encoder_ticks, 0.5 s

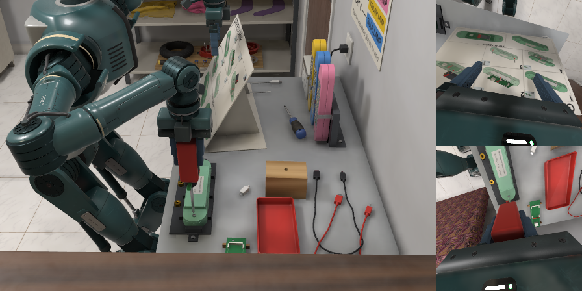R joints 115 83 -103 125 -81 97 -46, 337 -350 989, 1 0 -100, 100 -4 1, 42. L joints 104 52 -86 120 105 -98 70, 371 190 1027, 0 0 -100, 0 100 0, 110. Torso joints 360. Base. Camera 468 -1212 1638, -6 81 -58, 100 5 -3
3354,2995,871,3473,1121,3155,1529,42,3232,2640,1067,3418,3244,930,2841,110,360,0,0,2048

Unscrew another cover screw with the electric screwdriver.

3321,2992,856,3484,1092,3115,1540,32,3231,2637,1066,3414,3243,930,2841,110,360,0,0,2048
